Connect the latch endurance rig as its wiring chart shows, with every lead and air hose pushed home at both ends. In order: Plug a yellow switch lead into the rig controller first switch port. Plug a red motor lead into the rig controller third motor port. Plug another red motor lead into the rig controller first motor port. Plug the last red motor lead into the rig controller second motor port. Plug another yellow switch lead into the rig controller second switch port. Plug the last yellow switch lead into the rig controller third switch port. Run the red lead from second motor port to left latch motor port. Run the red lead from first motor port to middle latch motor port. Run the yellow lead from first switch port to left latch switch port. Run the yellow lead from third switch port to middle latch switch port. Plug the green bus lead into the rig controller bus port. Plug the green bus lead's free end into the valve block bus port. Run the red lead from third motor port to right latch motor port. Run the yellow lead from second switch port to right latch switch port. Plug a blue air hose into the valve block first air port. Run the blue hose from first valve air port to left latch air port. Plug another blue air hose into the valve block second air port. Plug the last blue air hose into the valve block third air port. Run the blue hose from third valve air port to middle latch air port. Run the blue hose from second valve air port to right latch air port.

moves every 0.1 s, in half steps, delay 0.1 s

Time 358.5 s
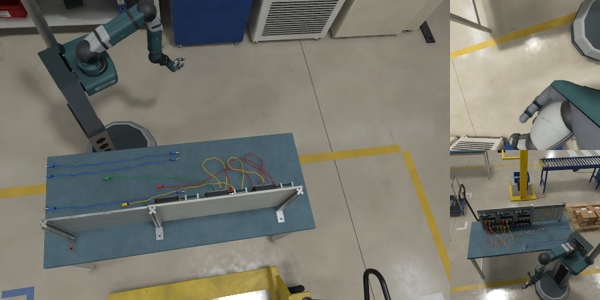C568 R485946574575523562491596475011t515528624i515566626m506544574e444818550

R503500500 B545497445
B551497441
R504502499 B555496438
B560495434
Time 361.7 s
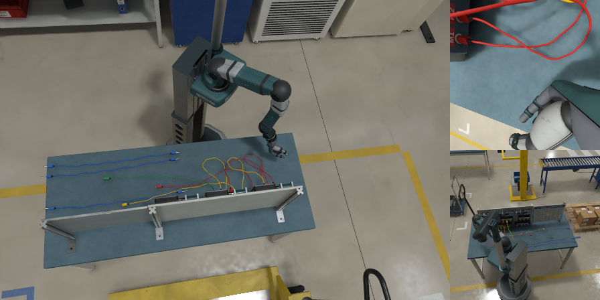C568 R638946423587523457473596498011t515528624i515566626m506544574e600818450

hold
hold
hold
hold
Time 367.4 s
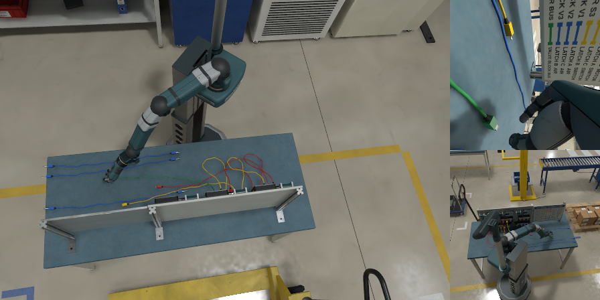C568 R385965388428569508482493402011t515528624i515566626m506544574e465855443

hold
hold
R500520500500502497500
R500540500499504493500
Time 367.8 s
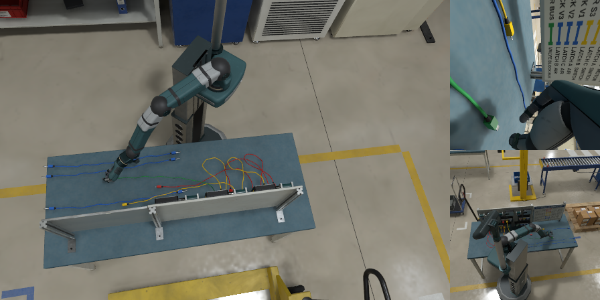C568 R385965388429569508482493402011t515528624i515566626m506544574e465855443

R500546500499504493500
R499540499499502496500
R500534500
R503526500
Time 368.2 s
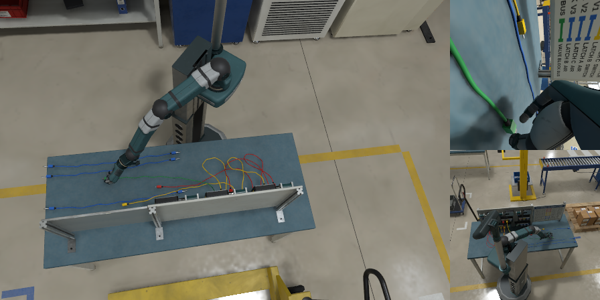C568 R385975388432573510479493402011t515528624i515566626m506544574e466864444

R501514499
hold
hold
Rt501504500i501494500
hold
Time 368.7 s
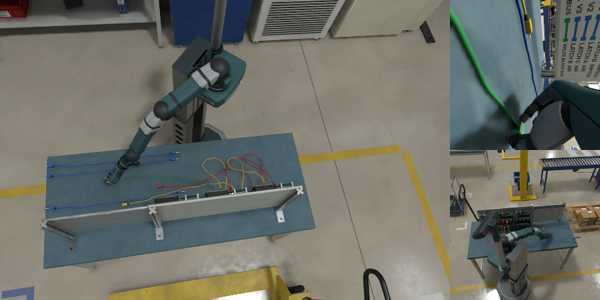C568 R385978388432573509479493402011t515528624i515566626m506544574e467868444

Ri501494499
Rt500504501i500494500
Rt500501500i500496500
Rt501509497i501490497m500500499
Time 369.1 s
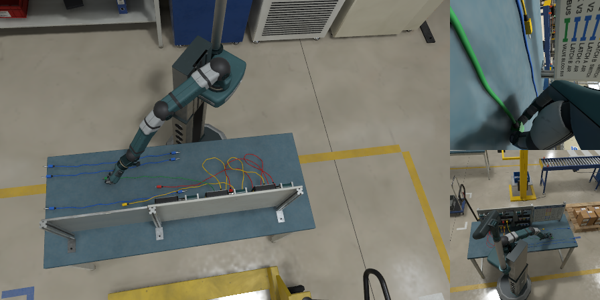C568 R385977388432573509479493402005t515532624i516560626m506544574e467868444

Rt502519493i503482492m500500497
Rt502516494i503485493
Rt501511497i502490496m500500497
Rt501510497m500500497
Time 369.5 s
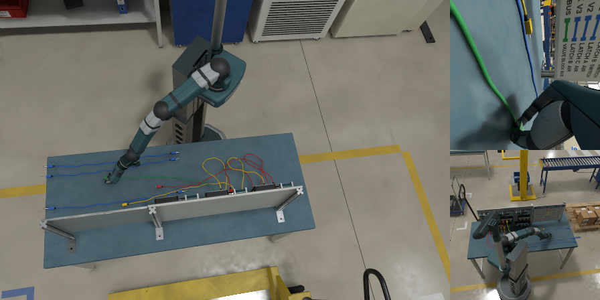C568 R385978388432573509479493402002t515534624i516557625m506544572e467868444

R500498500m500500497
R500486500m500500497
R500474500
R500466500m500500497
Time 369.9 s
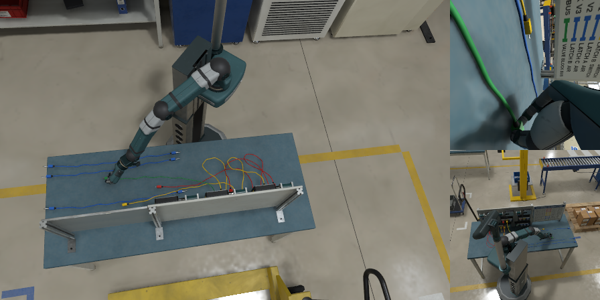C568 R385976388432572509479493402002t515534624i516558625m506544568e466867444

R500464500
R500476500m500500497
hold
hold
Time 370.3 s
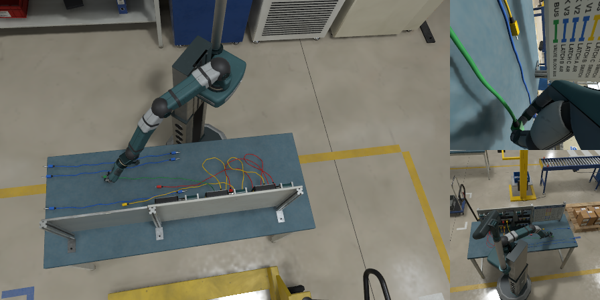C568 R385970388432572509479493402002t515534624i516558625m507544565e465860443

Rm500501498
hold
hold
R500500503
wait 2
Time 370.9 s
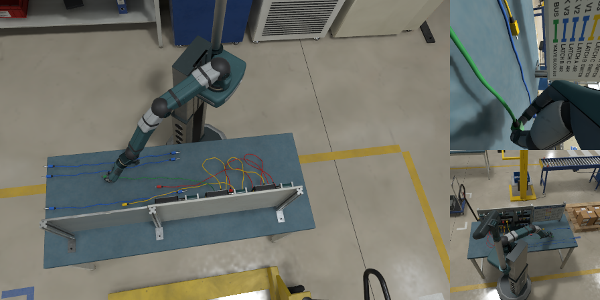C568 R385970388432573509479493402003t515534624i516558625m507545562e465860443

R500498500
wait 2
R504498499
R527484486504492502500t501513496i502487495
R555466468508484506500i502486494
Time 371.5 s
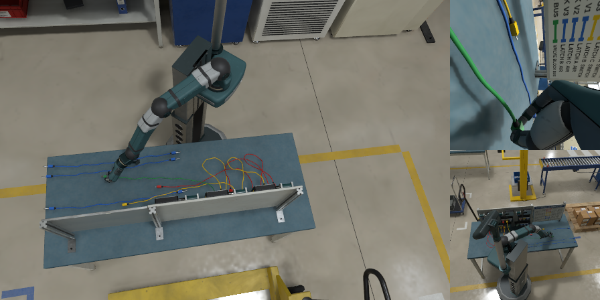C568 R386970388432573509480493402003t515534624i516558625m507545562e465859443

R574454456511478509500t502517494i503483493
R581450452512474510500t502520493i503480492
R582442460514474512500t502524491i504477490
R575434475515474513500t503527489i505474488
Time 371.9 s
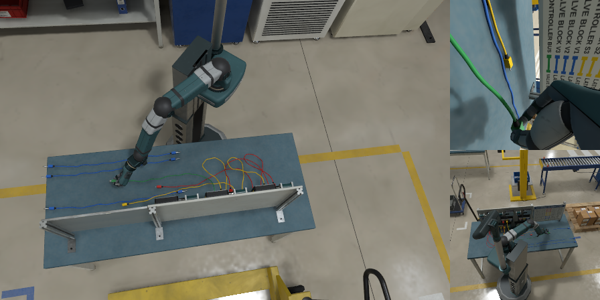C568 R401960379426567503497501400002t515534624i516557625m507545562e469846437

R543428515516482515500t503529487i506470485
R512424554516488518500t504532484i507467482
R501422575518492519500
R508424577519490518500
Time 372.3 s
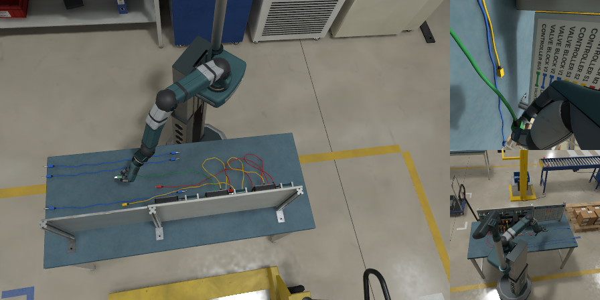C568 R409944383418557500508513401001t515535624i516557625m507545562e473828436

R537426558520484519500t504531485
R566430542522476521500
R585438530523472522500
R591444528523470522500
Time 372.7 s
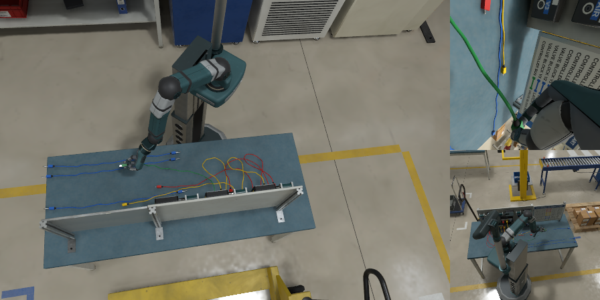C568 R420928394411545496519529406001t515535623i516558625m507545562e477810440

R590452536520470522500
R584456547520474522500
R561464572520482522500
R534472593519490521500
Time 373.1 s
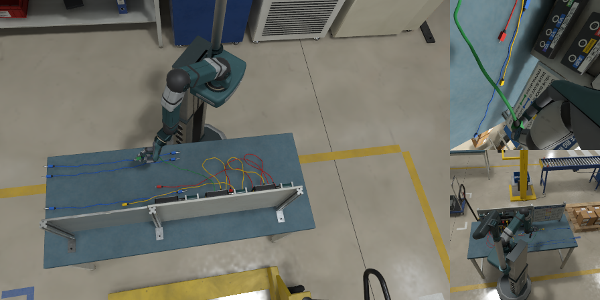C568 R438917401407532483531546417001t516535623i516558625m507545562e486798442

R514480595516498518500
R506484584514500515500
R501490551
R499498520
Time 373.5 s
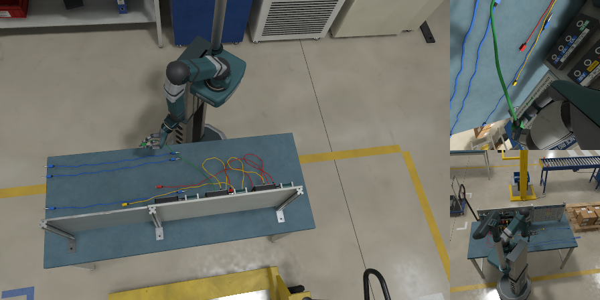C568 R442913419404523483527559424001t516535623i516558625m507545562e485793448

Rt503528487i506469484
Rt502521491i505476489
Rt501514495i503483493m500500499
Rt501513496i503484494
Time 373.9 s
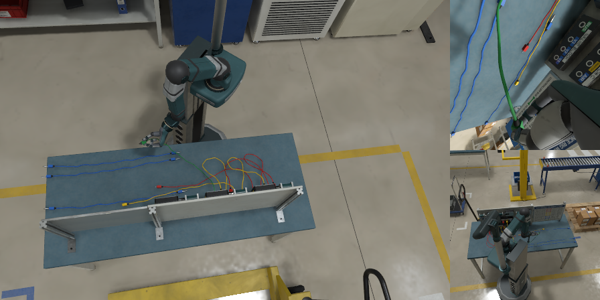C568 R442913420404523484527559424001t515535624i516558625m507545562e485792449

hold
Rm500500501 B500500503
B498500511
B494500522
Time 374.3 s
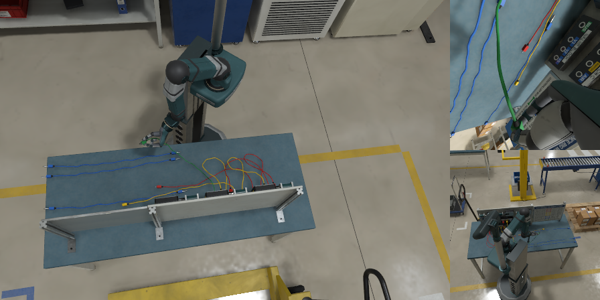C568 R442913420404523483527559424002t515534624i516558625m507545562e485792449

B491500533
B488500541
R500500500 B485499551
B483499559
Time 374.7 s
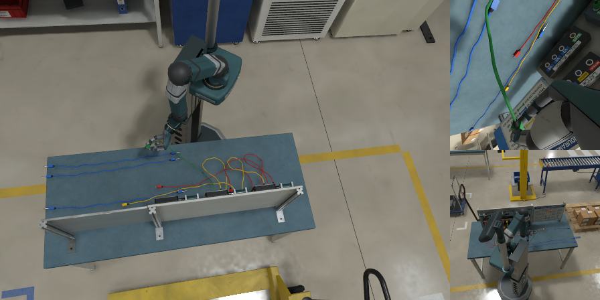C568 R449913413407523472536559427002t515534624i516558625m507545562e487792447

B482499564
B481499570
R501500499 B480499574
B479499576
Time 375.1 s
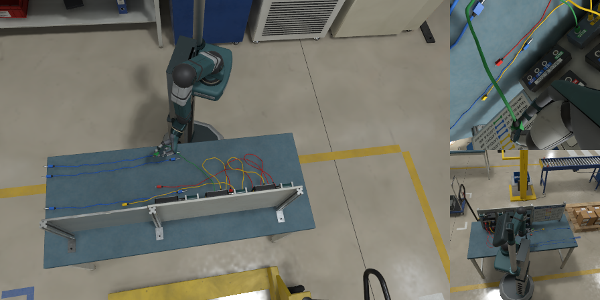C568 R462913404415523453550559437002t515534624i516558625m507545562e492792445

B480499574
B481499572
B482499569
B483499564
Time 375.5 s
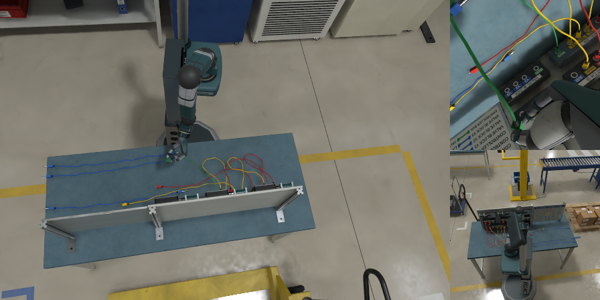C568 R477913397427523435563559450002t515534624i516558625m507545562e497792444

B485499556
B487499548
R500498500 B490499538
B494500527
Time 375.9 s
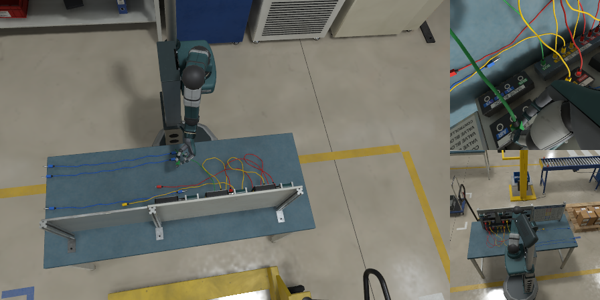C568 R489913395439523424571559460002t515534624i516558625m507545562e502792444

B497500516
R500500500 B501500506
B510500495
B521499484
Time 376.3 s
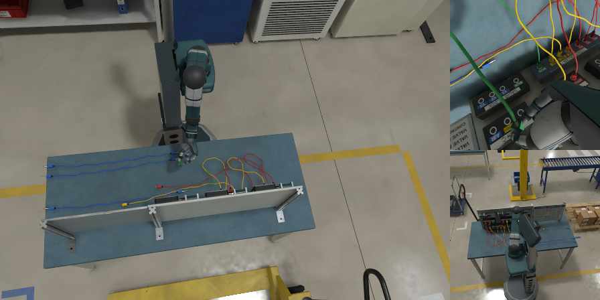C568 R491913394441523423572559462002t515534624i516558625m507545562e503792444

B532499476
R506500503 B542499471
R501500501 B552499462
B559498452
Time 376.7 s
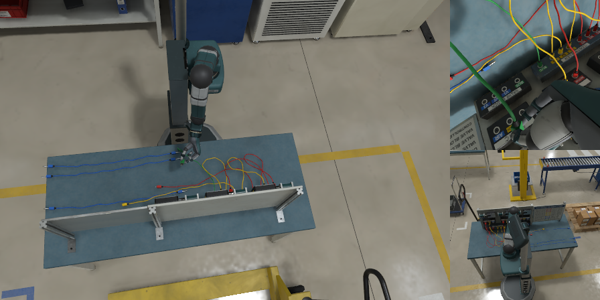C568 R494913397433523429568559455002t515534624i516558625m507545562e510792446

B563498446
R500500500 B566497442
R499500499500500500500 B567497440
B566497440
